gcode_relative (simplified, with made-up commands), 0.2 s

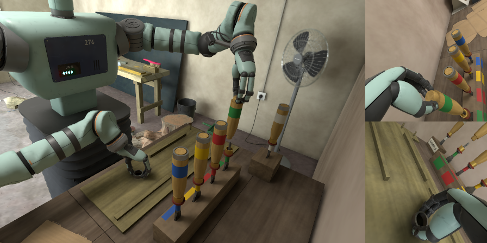R 357 -2 13, 1 -1 -100, 86 50 0, 24, tips 13 20 104, 21 56 105, 5 56 105. L 576 167 297, -1 -1 -100, -77 64 0, 16, tips 13 -26 105, 21 -55 105, 5 -55 105. Base. Camera 775 -316 491, -54 69 -48, 77 64 5

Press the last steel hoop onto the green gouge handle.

T1 G91 G1 X0.0 Y0.0 Z0.0 A0.0 B0.0 C0.0 S9.4
T1 M100 (thumb) 0.0 1.2 0.0
T1 M100 (middle) 0.2 -1.1 -0.2
T2 G91 G1 X1.1 Y-0.5 Z-3.8 A0.0 B0.0 C0.0 S1.4
